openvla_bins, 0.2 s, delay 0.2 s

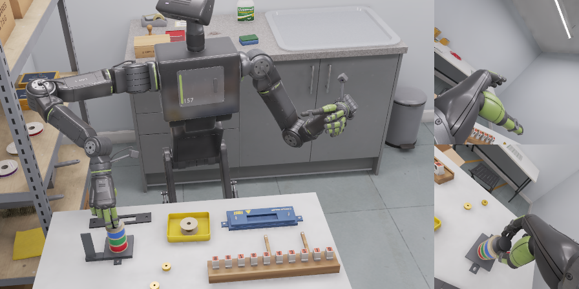R -316 224 1498, 3 81 58, 16 57 -81, 32, tips 15 23 124, 24 70 126, 7 70 125, -10 40 66, -21 39 59. L 295 -80 1477, -90 19 -39, -42 -25 87, 96, tips 15 12 123, 21 -106 124, 4 -106 125, -13 -107 122, -28 -104 102. Base. Camera 2023, -3 -82 -58

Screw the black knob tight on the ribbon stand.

128 128 127 129 148 142 37 130 142 123 127 118 126 127 122 125 128 128 126 128 128 127 128 128 128 128 128 128 255 128 128 128 128 128 128 128 128 128 128 128 128 128 128 128 128 128 128
